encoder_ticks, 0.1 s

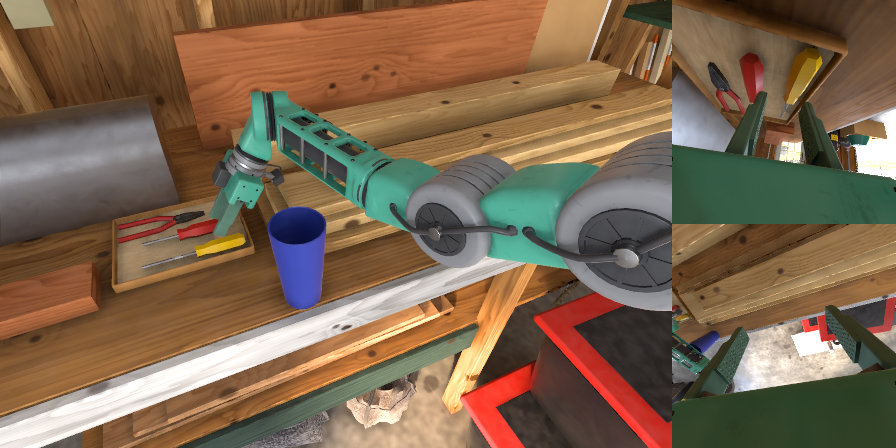R joints -22 70 41 11 123 150 -51, 608 28 1555, 8 13 -99, 22 -97 -11, 104. L joints 36 33 14 44 -2 -97 -79, 461 717 1149, -15 52 -84, -96 -27 0, 42. Torso joints 616. Camera -116 552 1649, 74 -9 -67, -12 -99 0
1802,2840,2511,2169,3452,3759,1472,104,2453,2424,2209,2551,2026,950,1154,42,616

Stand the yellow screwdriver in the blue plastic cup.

1802,2840,2510,2169,3452,3759,1472,104,2448,2415,2210,2555,2025,948,1167,42,616
